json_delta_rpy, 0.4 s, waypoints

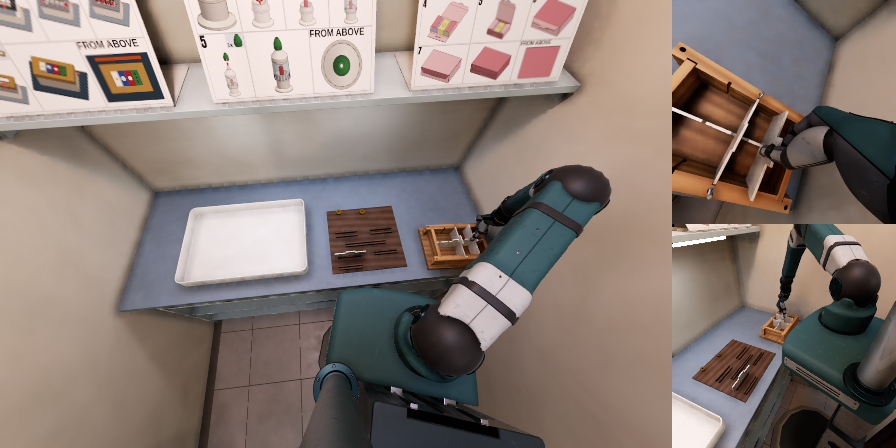R 507 -311 103, -48 -6 -87, 88 -8 -48, 0, tips 37 41 123, 20 44 119, 5 36 71. Base. Camera 4 185 964, 47 9 -88, 18 -98 0

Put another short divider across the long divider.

{"arm": {"position": {"x": 0.0, "y": 0.0, "z": -4.5}, "rotation": {"roll": -0.2, "pitch": 0.0, "yaw": 0.0}, "thumb": {"thumb_x": -6.6, "thumb_y": -2.9, "thumb_z": 0.6}, "index": {"index_x": 0.0, "index_y": -1.0, "index_z": -1.0}, "middle": {"middle_x": 0.0, "middle_y": 0.0, "middle_z": 0.1}}}
